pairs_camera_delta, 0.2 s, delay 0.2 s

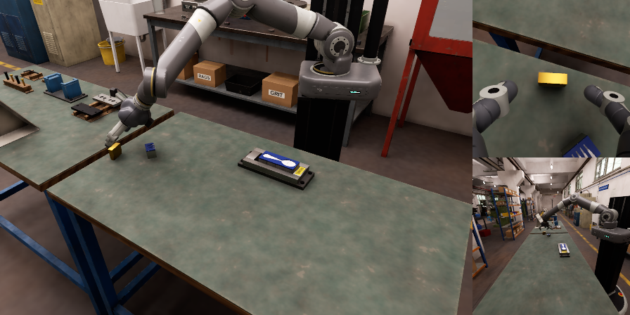R -407 -81 1198, -61 52 60, 32 -54 78, 81, tips 0 -53 176, 30 122 159, 0 51 178, -30 125 157. Camera 708, -2 -83 -56

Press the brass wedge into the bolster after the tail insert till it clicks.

position x=-22 y=+18 z=+24 grip=-14 thumb thumb_x=+0 thumb_y=+8 thumb_z=+0 index index_x=+0 index_y=+3 index_z=-3 middle middle_x=+0 middle_y=-8 middle_z=+0
